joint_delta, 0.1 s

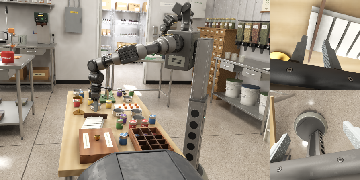R joints 163 56 -143 144 -70 30 -166, 319 -380 383, 0 0 -100, -48 -88 0, 110. L joints 71 69 -92 79 -69 -3 123, 440 589 74, 0 0 -100, -41 91 0, 32. Torso joints 816. Base. Camera -357 1881 625, 37 -89 -26, -92 -40 6

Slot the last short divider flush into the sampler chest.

R500500500501500500501500 L498500500499502500499500 B500500500
